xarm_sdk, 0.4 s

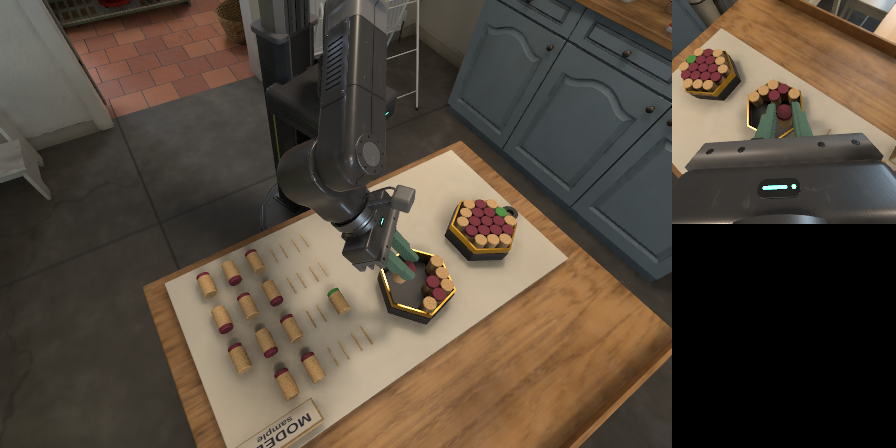R 507 -407 135, 65 26 -71, 38 -92 0, 22. Base. Camera 565 -695 632, -32 45 -83, 77 63 4
arm.set_servo_cartesian([506.6, -407.5, 135.0, 179.7, -44.4, 22.6])
arm.set_gripper_position(173)
base.move(0.0, 0.0, 0.0)

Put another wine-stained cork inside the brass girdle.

arm.set_servo_cartesian([534.3, -396.6, 110.0, 178.8, -59.7, 23.4])
arm.set_gripper_position(2)
